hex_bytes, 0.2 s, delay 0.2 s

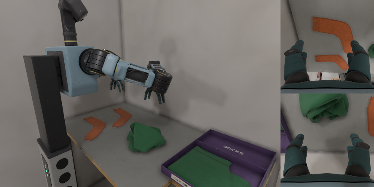R 85 333 1021, 0 100 0, -69 0 72, 112, tips 19 -66 131, 19 66 131, -19 66 131, -19 -66 131. L -213 346 1380, 0 100 0, 69 0 -72, 112, tips 19 66 131, 19 -66 131, -19 -66 131, -19 66 131. Base. Camera 574, -1 27 96, 100 3 0

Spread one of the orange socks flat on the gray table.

7FE80591C8008008000008008008008008008008008008008008008008027FB928800800800000800800800800800800800800800800800800800800800
